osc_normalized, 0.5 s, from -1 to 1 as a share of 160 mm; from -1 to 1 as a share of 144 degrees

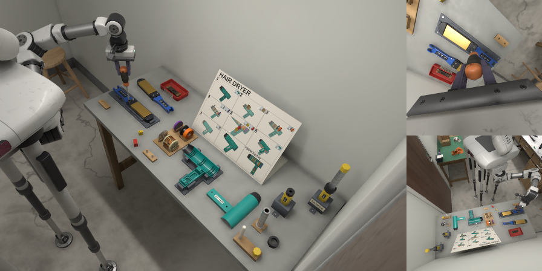R 650 -25 210, 1 0 -100, -51 86 -1, 31. Base. Camera -140 -793 1021, 60 27 -75, 48 -87 7

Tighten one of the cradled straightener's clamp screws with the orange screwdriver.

[0.005, 0.008, -0.001, 0.002, 0.001, -0.419, 0.61, 0.000, 0.000, 0.000]
